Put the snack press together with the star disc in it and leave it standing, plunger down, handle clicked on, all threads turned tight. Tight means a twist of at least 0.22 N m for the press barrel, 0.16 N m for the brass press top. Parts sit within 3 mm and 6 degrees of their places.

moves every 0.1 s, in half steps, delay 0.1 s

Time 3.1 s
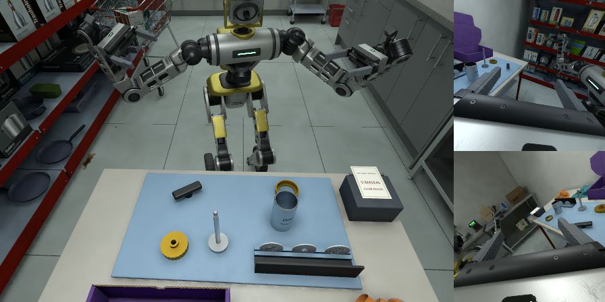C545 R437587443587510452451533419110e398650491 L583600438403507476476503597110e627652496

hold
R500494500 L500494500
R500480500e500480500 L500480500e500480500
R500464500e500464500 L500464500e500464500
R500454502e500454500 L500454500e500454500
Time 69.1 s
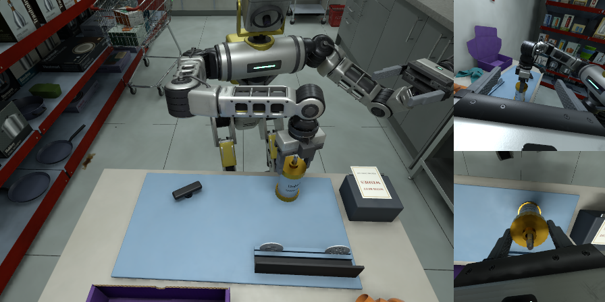C545 R543640369500600500599500513069e473591386 L594587383403507475475503597110e638639441

R500514498502622500500e498486504
R498514500500622500500
R498514500500622500500
R498514500500622500500
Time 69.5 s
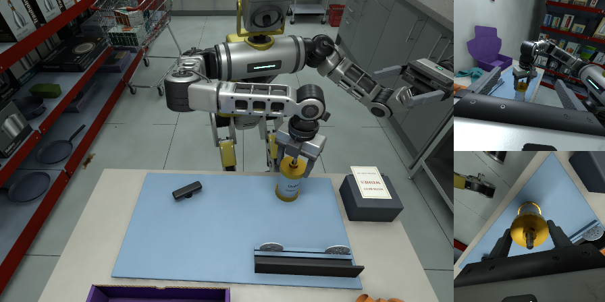C545 R543640369500600500564500423069e473587387 L594587383403507475475503597110e638639441

R498514500500622500500
R498512500500622500500
R498512500500622502500
R498512500500622502500e504486504
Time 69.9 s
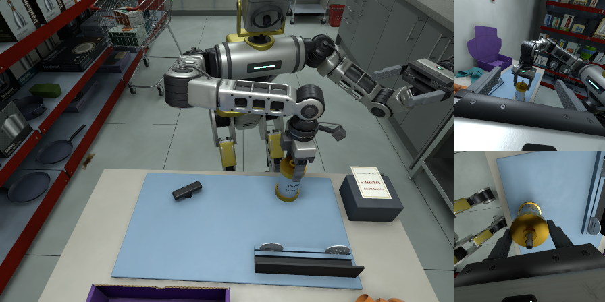C545 R543640369500600500480500402069e473585387 L594587383403507475475503597110e638639441

R498512500500622502500e504482506
R498512500500620502500e504482506
R498512500500620502500e504484506
R498512500500622500500e504484506
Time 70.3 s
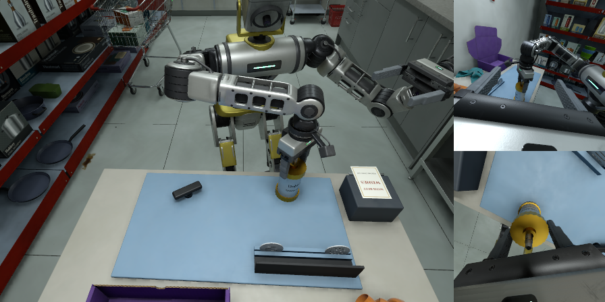C545 R543640369500600500417500444069e473582389 L594587383403507475475503597110e638639441

R498512500502622500500e506482508
R498512500502622500500
R498512500500622500500
R500512500500622500500
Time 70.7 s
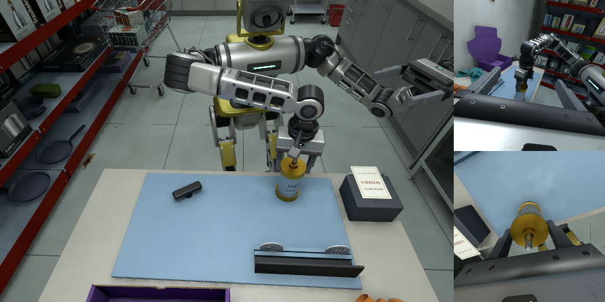C545 R543640369500600500405500530069e474577391 L594587383403507475475503597110e638639441

R500512500500618500500
R500506500500594500500
R500502500500566500510
R500500500500536500500
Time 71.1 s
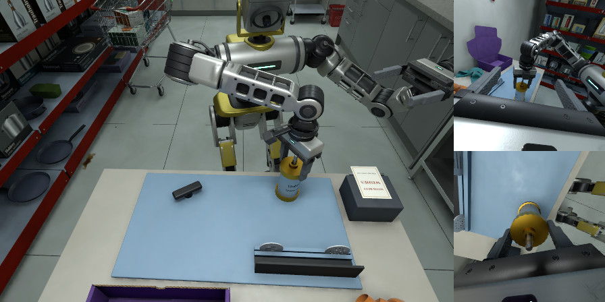C545 R542640369500600500461500592069e476572393 L594587383403507475475503597110e638639441

R500500500
hold
R500500500500492500500
R500500500500450500500
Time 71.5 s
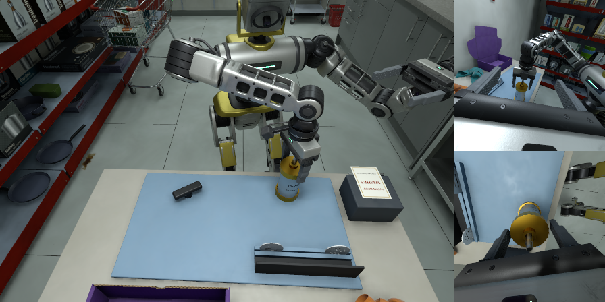C545 R542640369500600500471500596079e476572393 L594587383403507475475503597110e638639441

R500500500500406500500
R500500500500384500500
R500500500500380500500
R500500500500380500500
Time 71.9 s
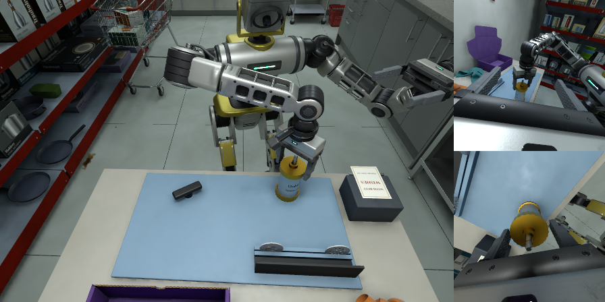C545 R543640369500600500417500555079e474577391 L594587383403507475475503597110e638639441

R500500500500380500500e498516492
R500500500500380500500
R500500500500380500500
R500502500500380500500
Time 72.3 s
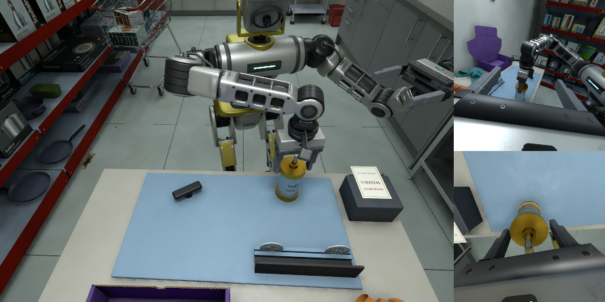C545 R542640369500600500405500470079e473581389 L594587383403507475475503597110e638639441

R500500500500380500500
R500500500500380500500
R500500500500380500500
R500502500500380500500e500512496
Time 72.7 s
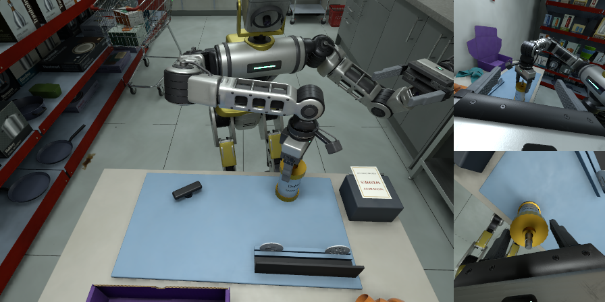C545 R542640369500600500464500407079e473585387 L594587383403507475475503597110e638639441

R500502500502380500500
R500500500500380500500
R500500500500380500500
R500500500500380500500
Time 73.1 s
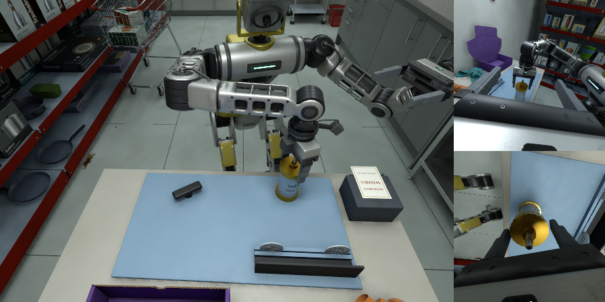C545 R542640369500600500540500408079e473588387 L594587383403507475475503597110e638639441

R500500500500382500500
R500500500500382500500
R500500500500380500500e502506498
R500500500502380500500
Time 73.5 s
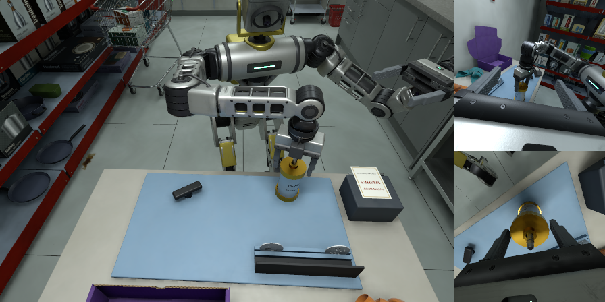C545 R542640369500600500599500484079e472591386 L594587383403507475475503597110e638639441

R500500500500380500500
R500502500500380500500
R500500500500388500460
R500500500500430500460
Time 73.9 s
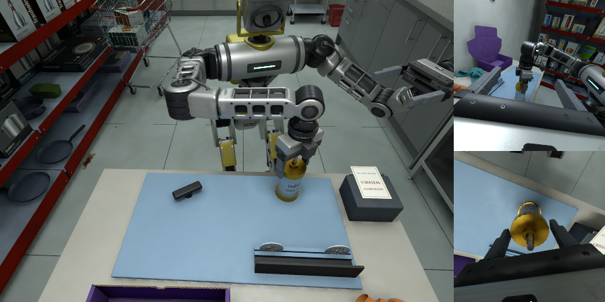C545 R542640369500600500575500567076e473594385 L594587383403507475475503597110e638639441

R500500500500474500460
R502500500500496500490
R502500500500500500490
R500500500500500500490
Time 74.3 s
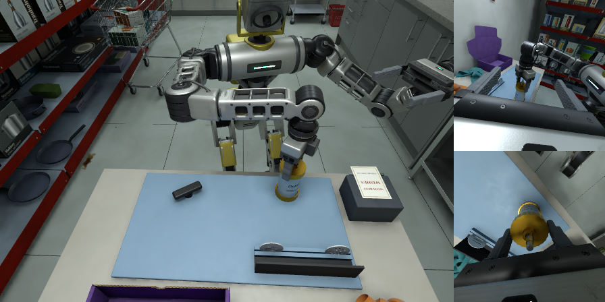C545 R542640369500600500559500581069e473594385 L594587383403507475475503597110e638639441

hold
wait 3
R500506498500526500500
R500512498500554500500
R500512498500584500500e496492502
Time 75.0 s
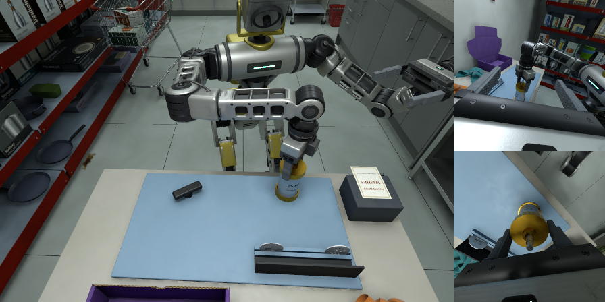C545 R542640369500600500569500573069e473594385 L594587383403507475475503597110e638639441

R500512498500608500500
R500512498500620500500
R500512498500622500500
R500512498500622500500
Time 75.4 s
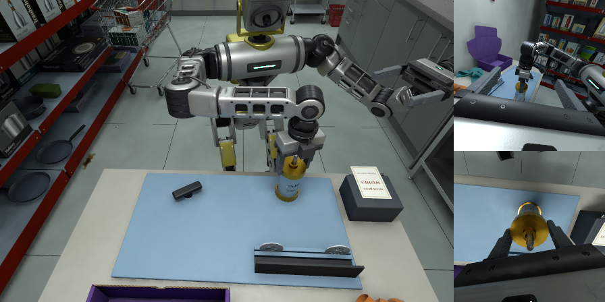C545 R542640369500600500600500503069e473591386 L594587383403507475475503597110e638639441

R500512498500622500500
R500512498500622500500
R500512498500622500500e500486504
R500512498500622500500
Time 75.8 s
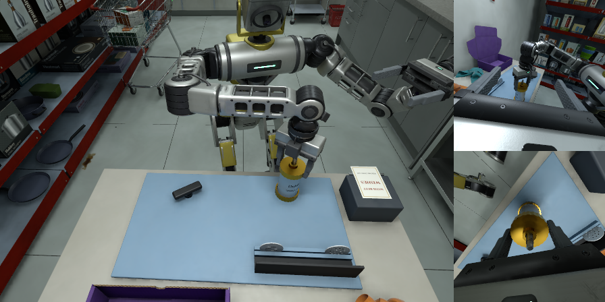C545 R543640369500600500565500424069e473589386 L594587383403507475475503597110e638639441

R500512498500622502500
R500512500500622502500
R498512500500622500500
R498512500500620500500
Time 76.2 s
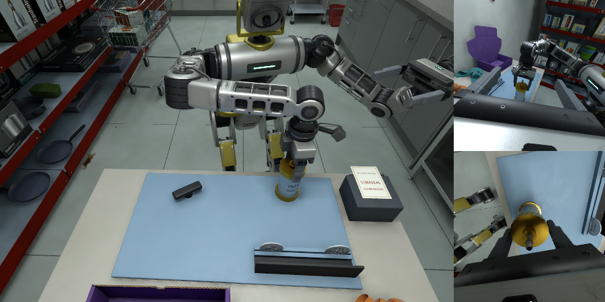C545 R543640369500600500492500400069e473586387 L593587383403507475475503597110e638639441

R500512500500620502500
R500512500500622502500e506482506
R500512500500622502500e504482506
R500512500502622502500e506482506
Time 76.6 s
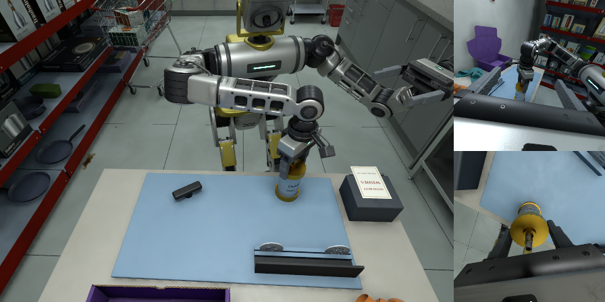C545 R543640369500600500411500454069e473582388 L593587383403507475475503597110e638639441

R500512500502622500500
R500512500500622502500
R500512500500622502500
R500512500500622500500
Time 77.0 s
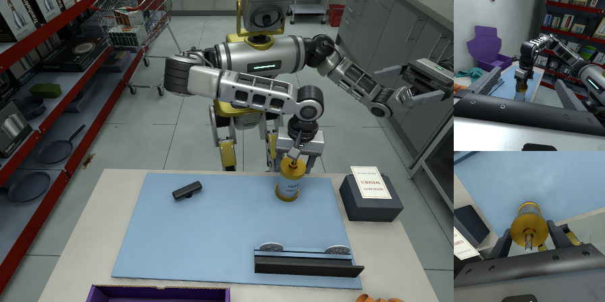C545 R542640369500600500408500540069e474577390 L593587383403507475475503597110e638639441

R500510500500616500500
R500506500502594500500
R500500500502566500510
R500500500500536500500
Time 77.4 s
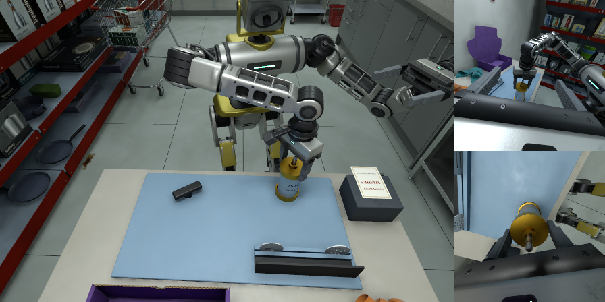C545 R542640369500600500461500592069e475574392 L594587383403507475475503597110e638639441

hold
hold
R500500500502492500500
R500500500502450500500
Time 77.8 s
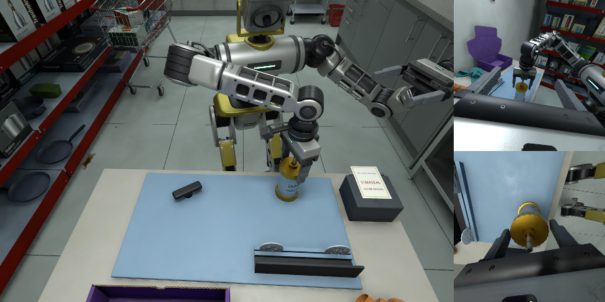C545 R542640369500600500470500595079e475574392 L594587383403507475475503597110e638639441

R500500500500406500500e496512494
R500500498500384500500
R500500500500380500500
R500502500500380500500
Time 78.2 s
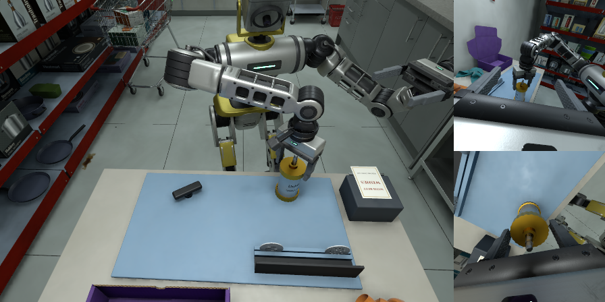C545 R542640369500600500416499555079e474578390 L594587383403507475475503597110e638639441

R500502502500380500500
R500500500500380500500
R500500500500380500500
R500500500500380500500
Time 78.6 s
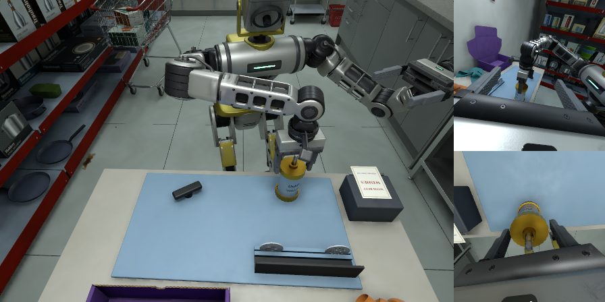C545 R542640369500600500405500469079e473583388 L594587383403507475475503597110e638639441

R500500500500380500500e498512496
R500500500502380500500
R500500500500380500500
R500500500500380498500
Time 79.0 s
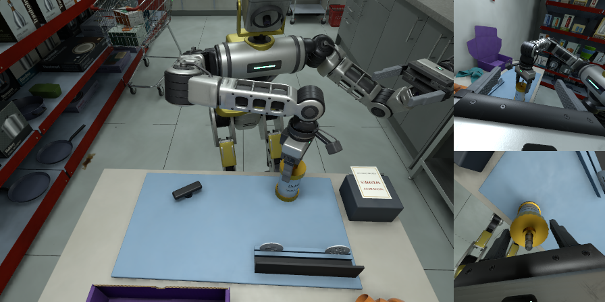C545 R542640369499600500465500407079e473586387 L594587383403507475475503597110e638639441

R500500500502380500500
R500500500500382500500
R502502500500380500500
R500500500500380500500e500508498
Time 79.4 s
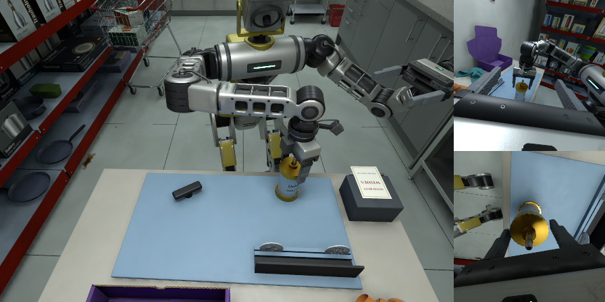C545 R542640369500600500550500413079e473590386 L594587383403507475475503597110e638639441

R500500500500380500500
R500500500500380500500
R500502500502380500500
R500500500502380500500
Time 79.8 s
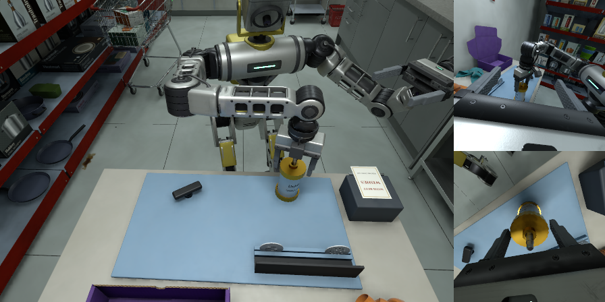C545 R542640369500600500599500485079e473592386 L594587383403507475475503597110e638639441

R500500500500380500500
R500500500500380500500
R500502500500388500460
R500500500500430500460
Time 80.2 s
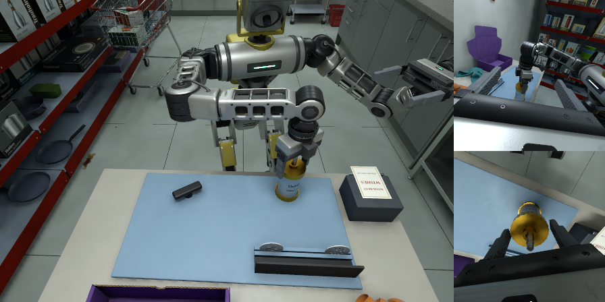C545 R542640369500600500574500567079e473595385 L594587383403507475475503597110e638639441

R500500500500474500460
R500500500500496500490
R500500500500500500490
R500500500500500500490
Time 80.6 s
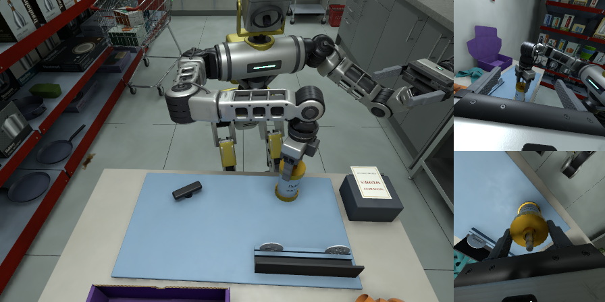C545 R542641369500600500558500581069e473595385 L594587383403507475475503597110e638639441

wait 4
R502506500500526500500e498492502
R502510500500556500500
R502512500500586500500
R500512500500608500500
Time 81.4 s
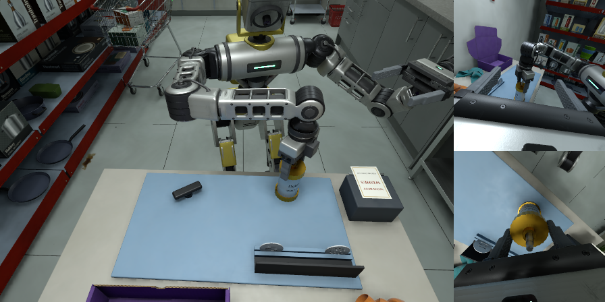C545 R542641369500600500573500568069e473593385 L593587383403507475475503597110e638639441

R500512500500618500500
R502512500500620500500
R502512500500622500500
R502512500500622500500
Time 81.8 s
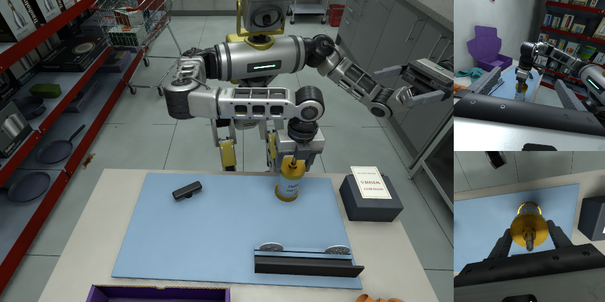C545 R542641369500600500600500492069e473592385 L593587383403507475475503597110e638639441

R502512500500622500500e498486504
R502512500500622500500
R502512500500622500500
R502512500500622500500
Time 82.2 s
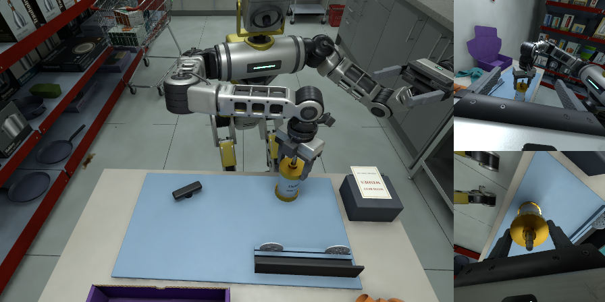C545 R542641369500600500546500411069e472588386 L593587383403507475475503597110e638639441

R502512500500622500500
R502510500500622500500
R502510498500620502500
R502510498500620502500
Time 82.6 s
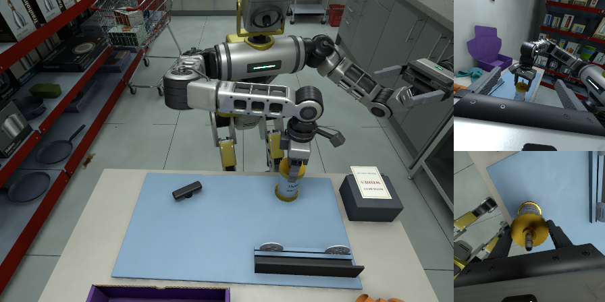C545 R542641369500600500459500409069e473586387 L593587383403507475475503597110e638639441

R502512498500622500500e504480506
R502512500500622500500e504480506
R502510498500622502500
R502510498500622500500
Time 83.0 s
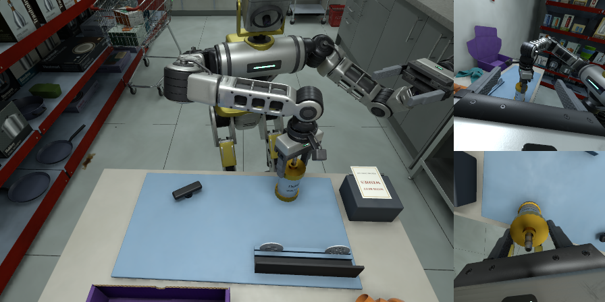C545 R542641369500600500403500474069e473582389 L593587383403507475475503597110e638639441

R500510498500622500500
R500510498500622500500
R500510498500622500500
R500510498500618500500
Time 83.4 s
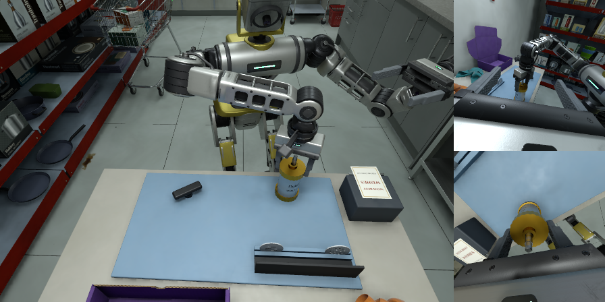C545 R542641369500600500420500560069e474578390 L594587383403507475475503597110e638639441

R500504498500594500500
R500500498500566500510
R500498498500536500500e506486506
hold
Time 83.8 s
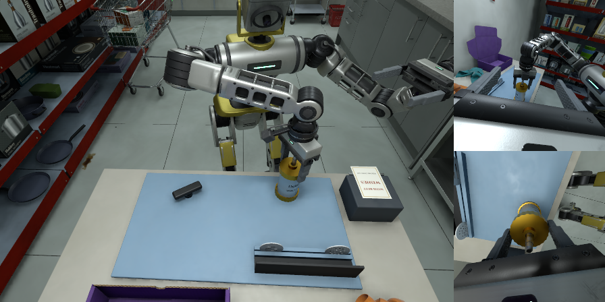C545 R542641369500600500469500595079e475575391 L594587383403507475475503597110e638639441

hold
R500500500500492500500
R500500500500452500500
R500500500500410500500
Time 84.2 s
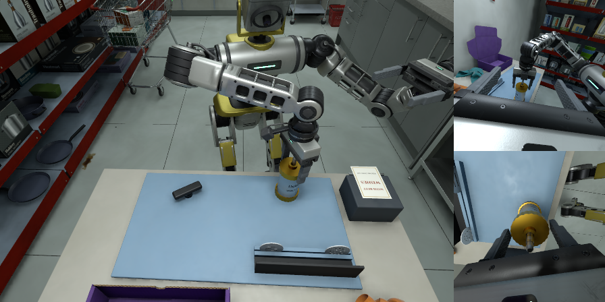C545 R543641369500600500465500594079e475575391 L594587383403507475475503597110e638639441

R500502500502390500500
R500502500500386500500
R500500500500386500500
R500500500500386500500
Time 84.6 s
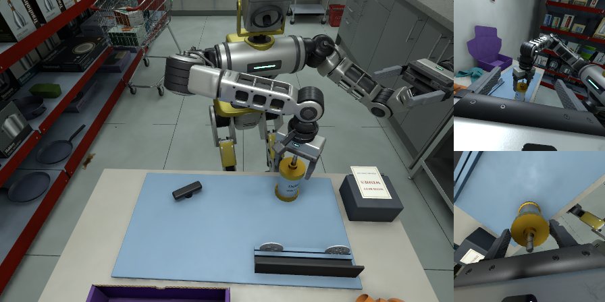C545 R543641369500600500413500549079e474579390 L594587383403507475475503597110e638639441

R500500500500384500500
R500500500500384500500
R500500500500386500500
R500502500500386500500e500512496
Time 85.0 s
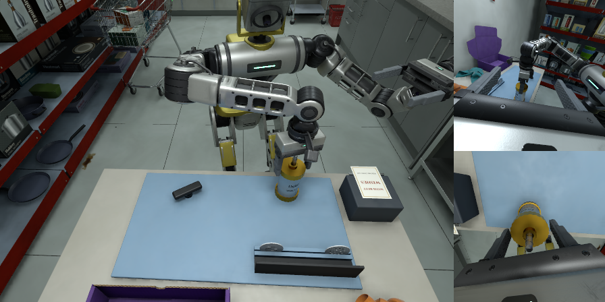C545 R542641369500600500410500456079e473584388 L594587383403507475475503597110e638639441

R500500500500386500500
R500500500500384500500
R500500500502384500500
R500500500500386500500
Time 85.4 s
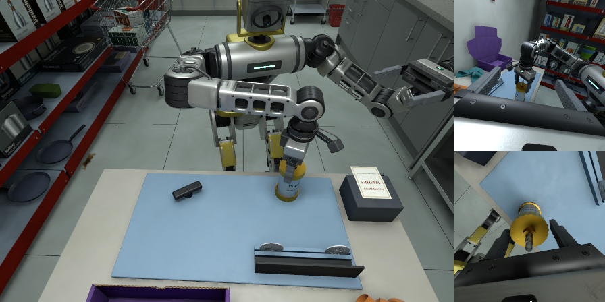C545 R542641369500600500464500407079e473586387 L594587383403507475475503597110e638639441

R502500500500386500500
R500500500500386500500
R500502500502386500500e498510498
R500502500502384500500
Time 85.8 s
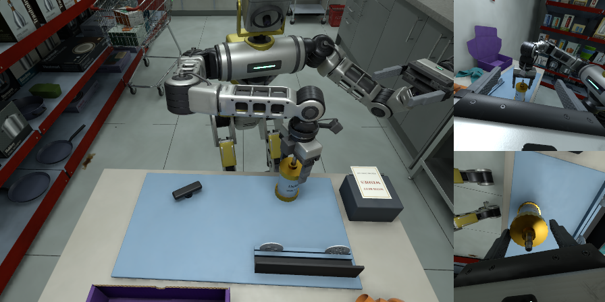C545 R542641369500600500556500417079e473590386 L594587383403507475475503597110e638639441

R500500500500384500500
R500500502500386500500
R500500500500386500500
R500500500500392500460
